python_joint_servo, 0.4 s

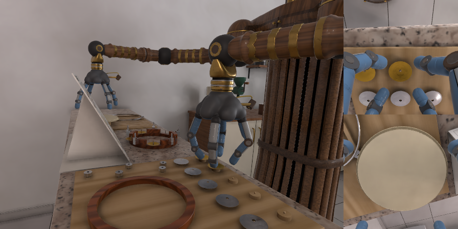R joints 52 90 -90 70 90 -89 -9, 799 -485 992, 0 0 -100, 89 45 0, 195, tips 0 -110 179, 109 0 179, 0 109 179, -109 0 179. L joints 57 83 -97 128 80 -89 27, 528 210 922, 0 0 -100, -70 71 0, 68, tips 0 43 179, 44 0 179, 0 -44 179, -44 0 178. Torso joints 301. Base. Camera 864 655 1121, -39 -91 -16, -92 39 3
right.servo_j([0.909, 1.576, -1.579, 1.214, 1.575, -1.561, -0.160])
right.gripper.move(0.195)
right.move_thumb(0.000, -0.110, 0.179)
right.move_index(0.109, 0.000, 0.179)
right.move_middle(0.000, 0.109, 0.179)
right.move_ring(-0.109, 0.000, 0.179)
left.servo_j([0.994, 1.452, -1.689, 2.242, 1.399, -1.552, 0.466])
left.gripper.move(0.068)
left.move_thumb(0.000, 0.043, 0.179)
left.move_index(0.044, 0.000, 0.179)
left.move_middle(0.000, -0.044, 0.179)
left.move_ring(-0.044, 0.000, 0.178)
torso.move(0.301)
base.move(0.000, 0.000, 0.000)

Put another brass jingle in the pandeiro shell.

left.servo_j([0.994, 1.425, -1.727, 2.232, 1.354, -1.537, 0.463])
left.gripper.move(0.053)
left.move_thumb(0.000, 0.035, 0.179)
left.move_index(0.037, 0.000, 0.179)
left.move_middle(0.000, -0.036, 0.179)
left.move_ring(-0.038, 0.000, 0.178)
base.move(0.000, 0.000, -0.001)
